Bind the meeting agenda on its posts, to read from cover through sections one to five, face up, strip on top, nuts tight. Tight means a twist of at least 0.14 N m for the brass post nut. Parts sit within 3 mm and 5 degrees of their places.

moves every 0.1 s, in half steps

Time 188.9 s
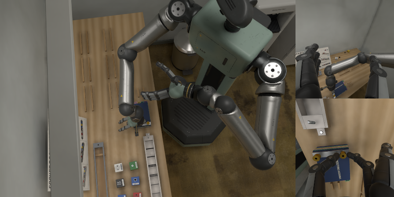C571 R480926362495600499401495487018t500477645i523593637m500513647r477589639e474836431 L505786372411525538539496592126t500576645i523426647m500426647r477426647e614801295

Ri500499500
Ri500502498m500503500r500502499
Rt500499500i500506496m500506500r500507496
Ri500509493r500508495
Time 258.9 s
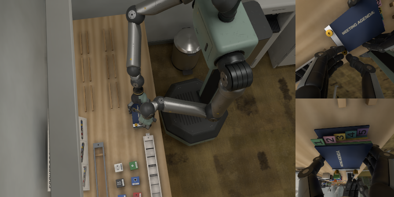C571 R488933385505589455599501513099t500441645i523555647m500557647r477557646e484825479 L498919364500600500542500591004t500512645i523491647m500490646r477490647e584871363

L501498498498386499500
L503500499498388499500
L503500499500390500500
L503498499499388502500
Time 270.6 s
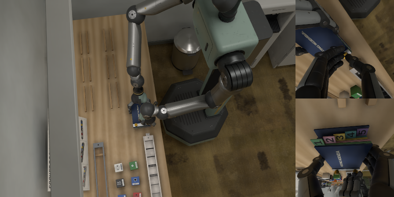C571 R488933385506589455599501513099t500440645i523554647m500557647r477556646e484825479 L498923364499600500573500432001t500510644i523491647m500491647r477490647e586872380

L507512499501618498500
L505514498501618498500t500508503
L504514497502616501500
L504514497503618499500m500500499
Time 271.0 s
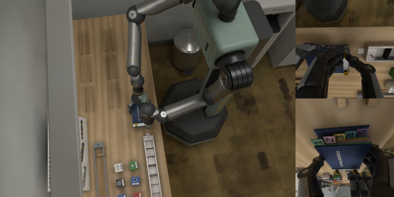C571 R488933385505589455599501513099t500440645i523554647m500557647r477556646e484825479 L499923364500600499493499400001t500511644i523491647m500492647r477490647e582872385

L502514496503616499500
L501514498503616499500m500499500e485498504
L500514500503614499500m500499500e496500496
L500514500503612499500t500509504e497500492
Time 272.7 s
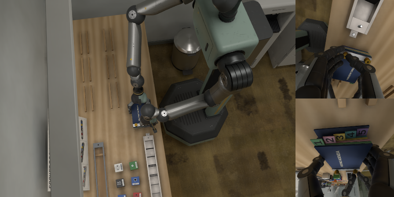C571 R488933385505589455599501513099t500440645i523554647m500557647r477556646e484825479 L499923363500600500407500464004t500512645i523491647m500491646r477490647e584872383

L500478504500476500500
L499466502498440499500t500502501
L504472502498438499500t500494498
L502486501500470500500t500492497
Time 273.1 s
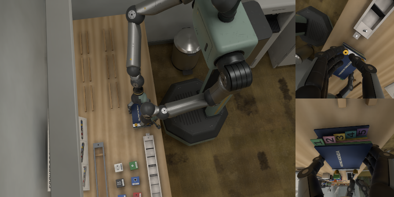C571 R488933385506589455599501513099t500440645i523554647m500557647r477556646e484825479 L499918364500600500423500436010t500519648i523491647m500491646r477490647e585872383

Lt500493497
L500500500500500500500
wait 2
Lt500502501i500495502m500497502r500495502
Lt500518505i500472506m500481505r500476506
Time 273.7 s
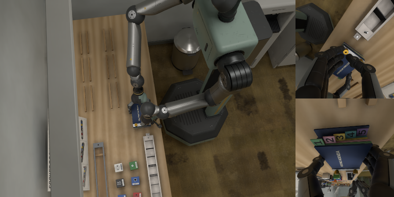C571 R488933385506589455599501513099t500440645i523554647m500557647r477556646e484825479 L499917364500600500425500434005t500512645i523490647m500490647r477489647e585872383

Lt500540506i500444502m500458506r500439500
Lt500552501i500428490m500445500r500420484
Lt500548496i500441483m500454495r500434478
Lt500531494
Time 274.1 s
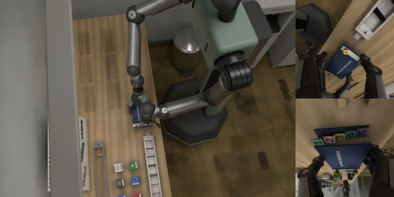C571 R488933385506589455599501513099t500440645i523554647m500557647r477556646e484825479 L499917363500600500425500434103t500558650i523420644m500438651r477413641e585872383

Lt500518495i500484490r500484488
Li500488491r500494495
Li500490492m500498499
Lt500500499m500501500
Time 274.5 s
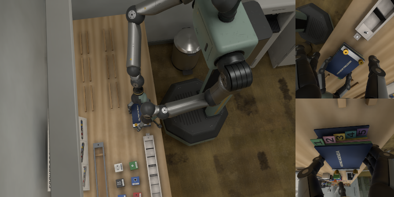C571 R488933385506589455599501513099t500440645i523554647m500557647r477556646e484825479 L499917363500600500425500434126t500575646i523400632m500427647r477397629e585872383

Lt500493502i500499499m500512503r500501501
Lt500499499i500499499m500501500r500501500
Lt500498499m500501499
L502500501501500498500t500498498i500499499m500500498r500499499
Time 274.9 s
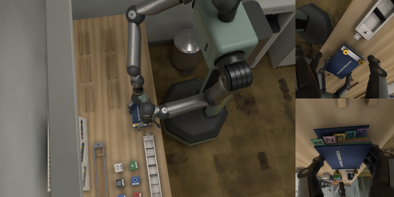C571 R488933385506589455599501513099t500440645i523554647m500557647r477556646e484825479 L499917363500600500425500434123t500572646i523398629m500431648r477400632e585872383

L501502498t500497499
Lt500496499m500504499
Lt500496500m500504500
Lt500496500m500505500
Lt500497500m500505500
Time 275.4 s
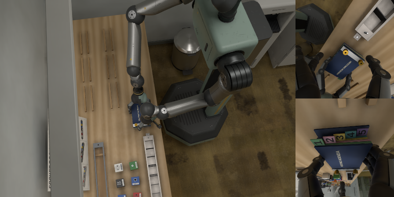C571 R488933385506589455599501513099t500440645i523554647m500557647r477556646e484825479 L499918363501600500425501434110t500565645i523397629m500438647r477399631e584872383

L502500501t500497500m500505500
Lt500497500m500505500
Lt500494500m500505500
L502500501501500498500t500497500m500505500
Lt500495500m500505500
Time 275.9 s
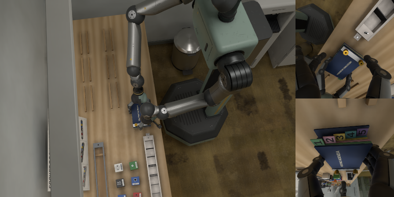C571 R488933385506589455599501513099t500440645i523554647m500557647r477556646e484825479 L499918363502600501425502434098t500560645i523397629m500444647r477399631e584872383

L500500500t500493500m500505500
Lt500490500m500505500
Lt500495500m500505500
L502500501t500492501i500504503m500518500r500501500
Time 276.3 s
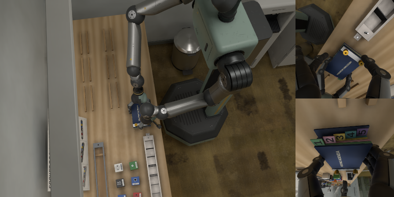C571 R488933385506589455599501513099t500440645i523554647m500557647r477556646e484825479 L499918363502600501425502434085t500553645i523397629m500450646r477399631e584872383

L502500501503500499500t500503500i500500499m500501500r500498498
Lt500501499i500499499m500501500
L499500502t500498499m500499500
Lt500493499m500505500
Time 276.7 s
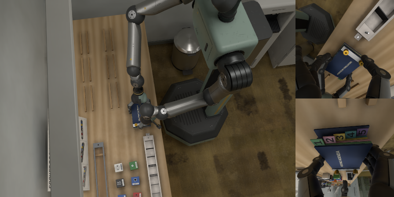C571 R488933385506589455599501513099t500440645i523554647m500557647r477556646e484825479 L499918363502600502425503434079t500553645i523397629m500455647r477400632e583872384

Lt500490500
L503500499t500488500m500505500
Lt500498500r500498498
Lt500491499i500504503m500518497r500500499
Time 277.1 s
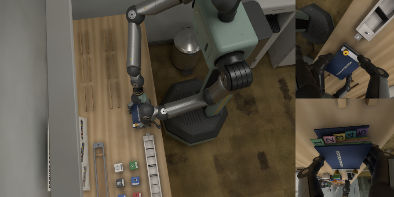C571 R488933385506589455599501513099t500440645i523554647m500557647r477556646e484825479 L499918363502600502425503434064t500543645i523397629m500461647r477400631e583872384

L500500500t500499500i500500501m500501500r500498498
L500500500501500498500t500496500m500501500
Lt500495500m500500501
Lt500492500m500505500
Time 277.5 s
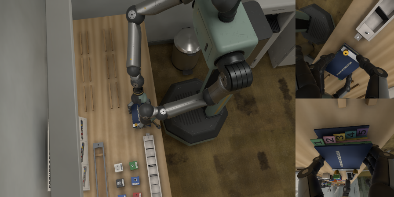C571 R488933385506589455599501513099t500440645i523554647m500557647r477556646e484825479 L499919363503600502425504434055t500539645i523398629m500467646r477401632e583872384

L502500501t500495500
Lt500494500m500505500
Lt500495500m500505500
Lt500493500
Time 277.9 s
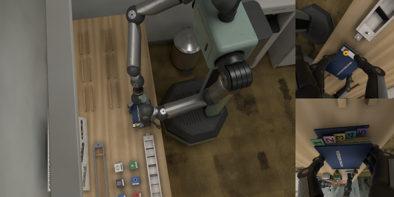C571 R488933385506589455599501513099t500440645i523554647m500557647r477556646e484825479 L499919363503600502425504434042t500532645i523398629m500473646r477401632e583872384

L500500500t500495500m500504500
L500500500501500498500t500495500m500504500
Lt500495500
Lt500495499i500501501m500507498
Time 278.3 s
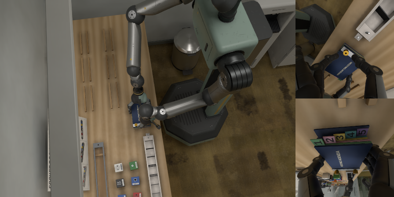C571 R488933385506589455599501513099t500440645i523554647m500557647r477556646e484825479 L499919363504600503425505434031t500526645i523398629m500477646r477401632e582872384

Lt500487496i500505504m500520493r500500499
Lt500499500i500499500m500499500r500497497
L502506501499490502500t500497500i500500501m500502501r500497497
L502520501499474502500t500503502i500497498m500490504r500493494
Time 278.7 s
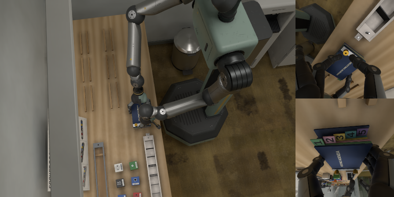C571 R488933385506589455599501513099t500440645i523554647m500557647r477556646e484825479 L499919363503600503427504432019t500521644i523399630m500484645r477402634e583872384

L503528499500472500500t500502501
Rt500529500i500489500m500481501 L502526501r500496496
L502518501
hold
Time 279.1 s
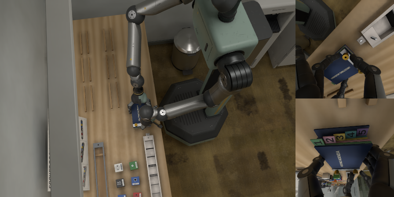C571 R488933385506589455599501513099t500440645i523554646m500557647r477557646e484825479 L499925363503600503436504423025t500522645i523398629m500479647r477398629e584872382

hold
hold
L502500501502498501500
Rt500527500i500490501m500482501r500483501 L499502502t500499500m500502500
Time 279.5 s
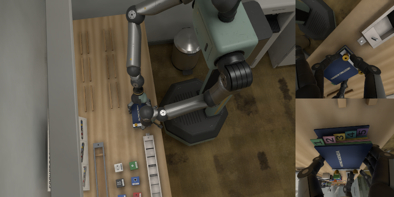C571 R488933385505589455599501513099t500440645i523554646m500557647r477557646e484825479 L499925363503600504437505423026t500522645i523398629m500479647r477398629e584872382

Lt500496500m500505500
Lm500505500
Lt500496501m500505500
Lt500501500m500505500
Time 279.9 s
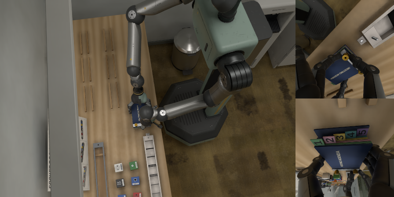C571 R488933385505589455599501513099t500440645i523555646m500557647r477557646e484825479 L499926363503600504437505423018t500520645i523398629m500484647r477398629e584872382

Lm500505500
Lm500505500
Lm500506500
Lt500495499m500507497r500501501
Lt500487496i500503503m500517491r500504503
Lt500488496i500506505r500506505
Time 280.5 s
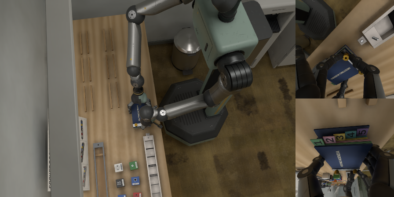C571 R488933385505589455599501513099t500440645i523555646m500557647r477557646e484825479 L499926364503600504437505423012t500519645i523399631m500490646r477400631e584872382

Lt500488496i500507505m500516492r500506505
Li500506505m500517492r500506505
Lt500488496i500506505m500518492r500506505
Li500507505r500507504
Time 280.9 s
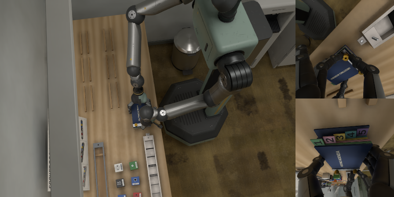C571 R488933385505589455599501513099t500440645i523555646m500557647r477557646e484825479 L499926363503600504437505423012t500519645i523406637m500489646r477407637e584872382

L502498501499504502500t500487495m500520490r500507504
L502498501499522502500r500507504
L500498500500540500500t500486495i500504503m500521490r500507504
L500500500500548500500i500505503m500521489r500506503
